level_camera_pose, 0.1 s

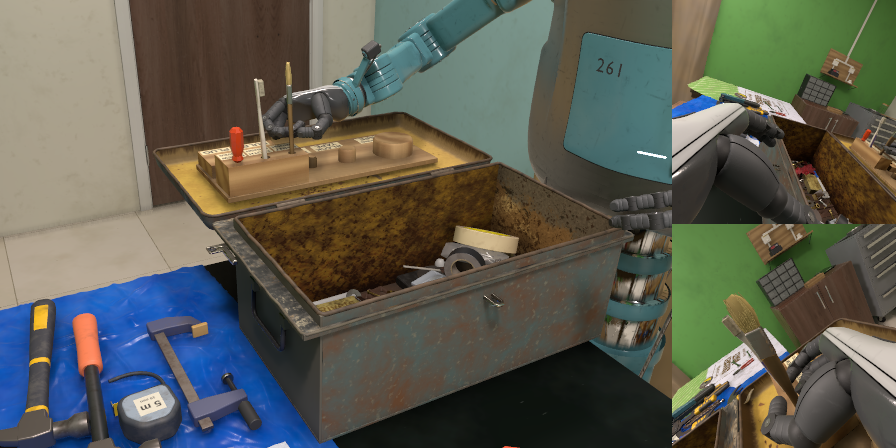R -64 347 965, -19 30 -94, -98 5 21, 9, tips 17 30 107, 18 64 108, 7 43 74. L 357 316 683, -60 39 70, 79 12 61, 96, tips 15 12 123, 21 -106 124, 4 -106 125. Base. Camera 1321, 1 45 89, 100 -2 0
R484587491481530406402505521009t500500500i500500500m500500500 L589579421440539570579512561096t500500500i500500500m500500500 B500500500

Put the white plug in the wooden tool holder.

R488586498480529406403505523009i501500500m500501500
